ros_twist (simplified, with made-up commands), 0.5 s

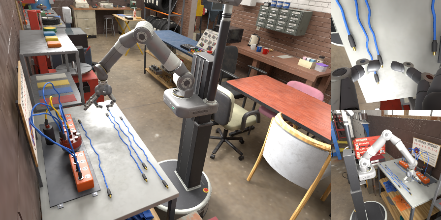R 534 -237 91, 3 9 -100, 99 -14 2, 22, tips 0 -24 158, 30 125 156, 0 21 160, -30 125 157. Base. Camera 764 1181 904, -39 -77 -50, -91 41 7

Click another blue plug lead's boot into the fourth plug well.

twist: {linear: {x: -0.038, y: -0.042, z: -0.077}, angular: {x: -0.42, y: -0.08, z: 0.36}}
gripper: {position: 0.022}
thumb: {thumb_x: 0.000, thumb_y: 0.000, thumb_z: 0.000}
index: {index_x: 0.000, index_y: 0.000, index_z: 0.000}
middle: {middle_x: 0.000, middle_y: 0.000, middle_z: 0.000}
ring: {ring_x: 0.000, ring_y: 0.000, ring_z: 0.000}
cmd_vel: {linear: {x: 0.000, y: 0.000}, angular: {z: 0.000}}
